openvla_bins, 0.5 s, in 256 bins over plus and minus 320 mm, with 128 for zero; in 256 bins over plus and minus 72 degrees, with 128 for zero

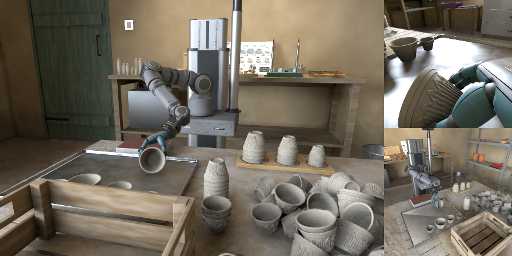R -135 103 922, 4 83 -55, -100 1 -6, 60, tips 12 3 105, 18 77 105, 3 75 105. Base. Camera 379, 0 -97 -25

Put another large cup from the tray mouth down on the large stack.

165 102 141 169 87 131 144 128 128 128 128 128 128 128 128 128 128 128 128
